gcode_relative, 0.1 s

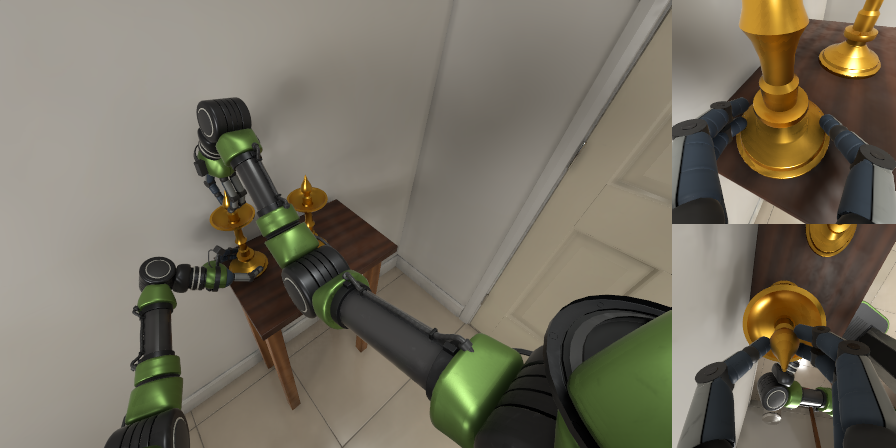R 727 24 1047, 0 0 -100, -79 -61 0, 24, tips 0 -22 145, 12 19 147, -12 18 146. L 720 28 829, 59 -66 -46, -78 -62 -11, 80, tips 0 49 145, 12 -46 147, -12 -49 146. Base. Camera 113 -29 1478, 69 -26 -67, -36 -93 0

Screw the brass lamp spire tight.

T1 G91 G1 X-0.9 Y0.5 Z0.0 A0.0 B0.0 C6.1 S23.6
T1 M100 (thumb) 0.0 -3.9 1.0
T1 M100 (index) 0.0 3.1 1.0
T1 M100 (middle) 0.0 3.0 1.0
T2 G91 G1 X0.0 Y0.0 Z0.0 A0.0 B0.0 C0.0 S78.2
